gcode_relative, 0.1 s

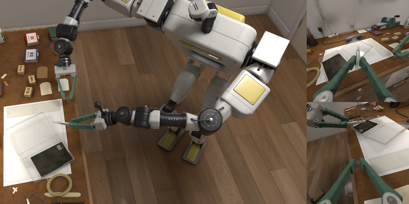R 588 -480 51, 62 53 -58, 63 -78 -5, 12. L 722 -333 103, 44 -83 -35, -89 -36 -26, 11. Camera 1369 333 1386, -58 -26 -77, -50 86 9

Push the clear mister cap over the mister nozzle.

T1 G91 G1 X5.7 Y0.5 Z7.9 A1.8 B2.2 C-1.1 S0.4
T2 G91 G1 X0.2 Y0.3 Z0.0 A0.0 B0.0 C0.0 S0.0
